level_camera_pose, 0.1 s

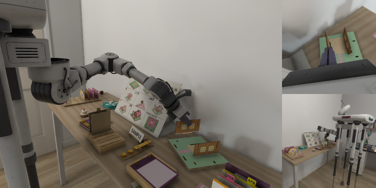R 233 343 708, 66 72 19, 28 0 -96, 2. Base. Camera 1301, 1 29 96, 100 -4 0
R558586427566572519528500404002 B500500500

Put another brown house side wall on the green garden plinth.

R568592428567572517524500403000
